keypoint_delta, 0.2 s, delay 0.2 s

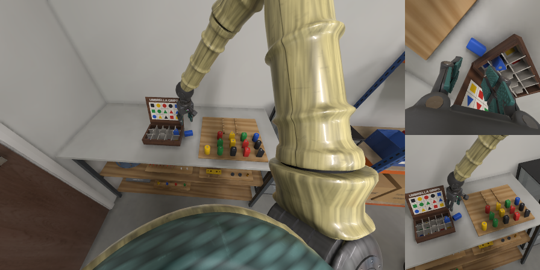R -106 533 656, -10 96 25, -87 4 -48, 54. Base. Head -24 46. Camera 662, 0 72 70, 100 0 0

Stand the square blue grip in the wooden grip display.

R517509501461499512489498477 B500500500
